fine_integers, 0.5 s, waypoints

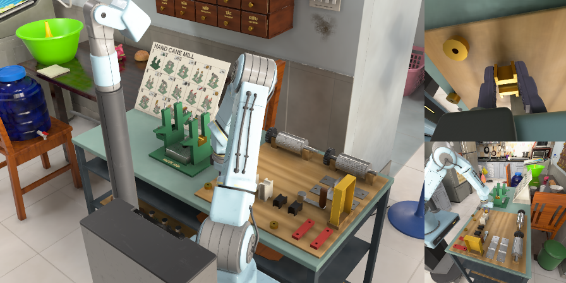R 416 300 32, 0 0 -100, 100 7 0, 25. Base. Camera -563 -518 955, 64 57 -52, 65 -76 -3
41606,29951,3192,-21403,-22949,52,2468,0,0,0

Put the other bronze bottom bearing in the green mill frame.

44036,29860,4486,-14927,-27616,72,0,2,10,0
